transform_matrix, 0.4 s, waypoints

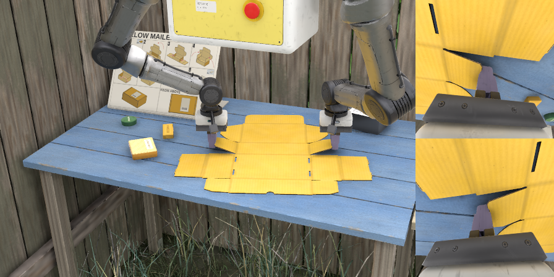R 429 -103 27, 0 0 -100, -35 94 0, 0. L 293 254 27, 0 1 -100, -35 93 0, 0. Base. Camera -1207 -564 871, 79 44 -44, 47 -88 -5
right matrix: -0.935 -0.355 0.001 0.429 -0.355 0.935 -0.002 -0.103 0.000 -0.002 -1.000 0.027; gripper: 0.000
left matrix: -0.935 -0.355 0.003 0.293 -0.355 0.935 0.006 0.254 -0.004 0.004 -1.000 0.027; gripper: 0.000
base: 0.000 0.000 0.000

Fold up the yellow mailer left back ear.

right matrix: -0.954 -0.300 -0.001 0.462 -0.300 0.954 0.000 -0.095 0.001 0.000 -1.000 0.028
left matrix: -0.954 -0.300 0.001 0.349 -0.300 0.954 -0.002 0.264 0.000 -0.002 -1.000 0.028
